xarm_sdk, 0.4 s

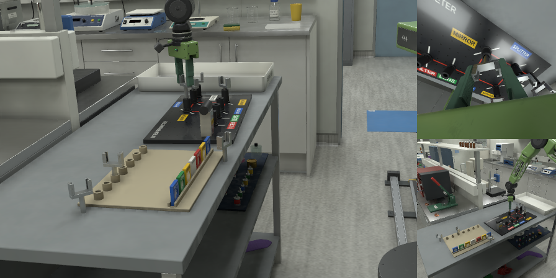R 863 -196 111, 0 0 -100, 45 -90 0, 47. Base. Camera 1040 1671 546, -12 -94 -32, -99 15 -6
arm.set_servo_cartesian([862.6, -196.4, 110.6, 180.0, 0.1, 26.4])
arm.set_gripper_position(385)
base.move(0.0, 0.0, 0.0)

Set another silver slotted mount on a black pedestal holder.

arm.set_servo_cartesian([861.9, -196.5, 89.6, 180.0, 0.1, 26.3])
arm.set_gripper_position(318)
